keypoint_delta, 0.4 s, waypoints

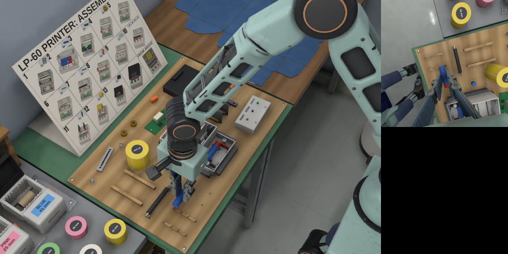R -19 1024 593, -1 100 0, -84 -1 54, 16. Base. Camera 1093, 0 79 61, 100 0 0

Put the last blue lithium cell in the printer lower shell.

R562499588497500503505500498
